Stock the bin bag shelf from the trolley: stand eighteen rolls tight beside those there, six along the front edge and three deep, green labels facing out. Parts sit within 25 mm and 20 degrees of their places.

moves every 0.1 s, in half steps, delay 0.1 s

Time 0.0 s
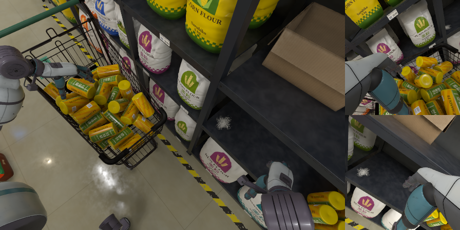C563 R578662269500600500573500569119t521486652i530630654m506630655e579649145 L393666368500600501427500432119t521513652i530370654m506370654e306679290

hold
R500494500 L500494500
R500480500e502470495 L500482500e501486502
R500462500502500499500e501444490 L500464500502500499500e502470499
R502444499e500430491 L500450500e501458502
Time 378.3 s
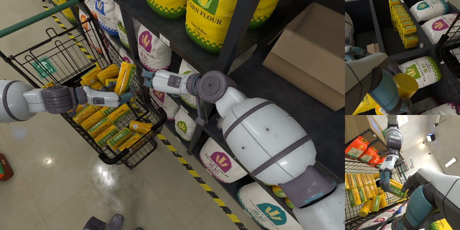C563 R483634351475580555406465507080t521508653i530608655m506608654e574586224 L447659363537540584409498540050t522479653i530409655m506407654e293624312

R396496544502474508500e457534591
R411496538503478505500e459528579 L500498500
R430500528503482505500e464524564
R446496523502486503500
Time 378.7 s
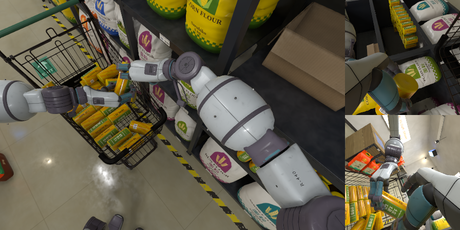C563 R465633358463578551408462492080t521508653i530608655m506608654e566591238 L447659363537540584409498540050t522479653i530409655m506407654e293624312

R470498511 Lt500477496i500515497
R488500503501498502500
hold
R502498499
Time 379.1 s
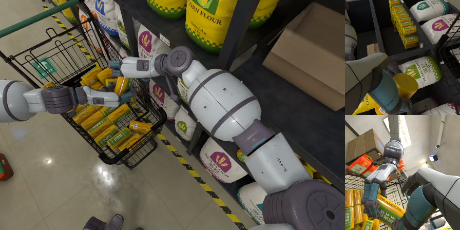C563 R459632360460577550409461487080t521508653i530608655m506608654e562594245 L447659363537539584409498541050t522479653i530409655m506407654e293624312

hold
hold
R500506512493500504500t500499500e490520511
R502512522484498508500t500503500i500497500m500499500e479540524
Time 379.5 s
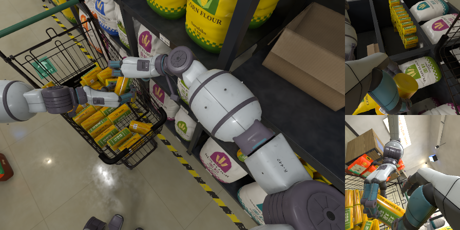C563 R459632361459577549409460487080t521508653i530608655m506608654e562594245 L447659363537539584409498541050t522478653i530409655m506407654e293624312

R503518528478496511500t500501500i500499500e469552533
R504522533478496513500t500502500i500498500e465552535
R497526534481498511500t500500499i500501500e463542536
R485540530485498507500e462546534
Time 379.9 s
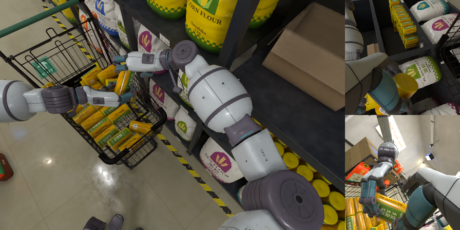C563 R460636367452580536413451492078t521509653i530606655m506608654e556603251 L448659363537539584409498541050t522478653i530409655m506407654e293624312

R475542524t500499500e464550529
R472544519498500501500e470542520
R476536514e479524515
R483526510
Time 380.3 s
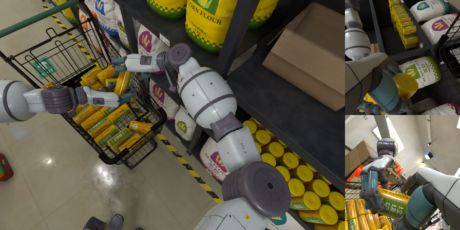C563 R454646372449580531415448494079t521508653i530607655m506608654e548614258 L447659363537539584409498541050t522478653i530409655m506407654e293624312

R491514505
hold
hold
R502500499
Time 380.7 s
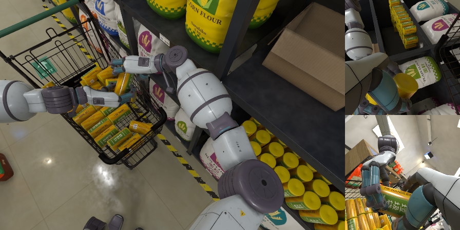C563 R453648373450580532414449494079t521508653i530607655m506608654e547615259 L448659363537539584409498541050t522478653i530409655m506407654e293624312

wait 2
Rt500503500i500496500m500497500
Rt500505500i500495500m500495500
Ri500495500m500495500
Rt500504500i500495500m500495500
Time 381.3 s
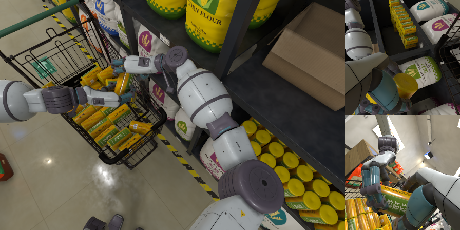C563 R453648373450580532414449494074t521510653i530604655m506605654e547615259 L447659363537539584409498541050t522478653i530409655m506407654e293624312

Rt500504500i500495500m500495500
Rt500504500i500499500m500495500
Rt500504500i500501500m500495500
Rt500504500m500495500
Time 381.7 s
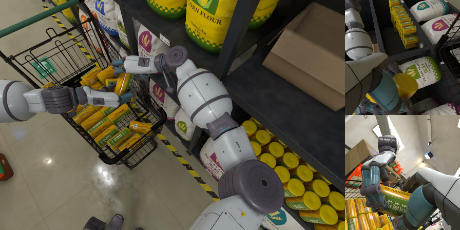C563 R453648373450580532414449494064t522515653i530600655m506599655e547615259 L448659363537539584409498541050t522478653i530409655m506407654e293624312

Rt500504500m500501500
Rt500504500m500501500
Ri500497500m500497500
Rt501511499i500491500m500492499
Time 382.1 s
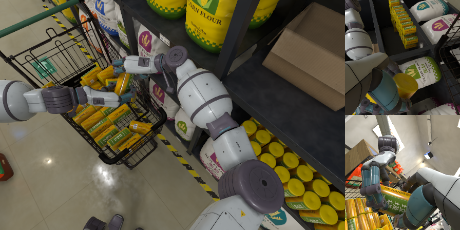C563 R453648373450580532414449494061t522519653i530601655m506599655e547615259 L448659363537540584409498541050t522478653i530409655m506407654e293624312

Rt501520497i500485499m500489498
Rt501522496i500486498
Rt501524496i499485498m500489498
Ri499485498m500489498 Lm499508497
